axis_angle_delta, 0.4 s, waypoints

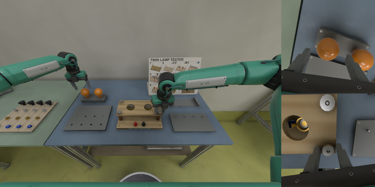R 477 -112 104, 0 0 -100, 17 -99 0, 35. L 668 419 129, -1 0 -100, 17 -99 0, 79. Base. Head 0 42. Camera 139 1 552, 74 0 -67, 0 -100 0

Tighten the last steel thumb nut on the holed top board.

right position: 0.0 0.0 0.0; rotation: 0.00 0.00 1.00 46.7; gripper: 1.6
left position: 0.0 0.0 0.0
base: 0.0 0.0 0.0
head: -0.2 0.0
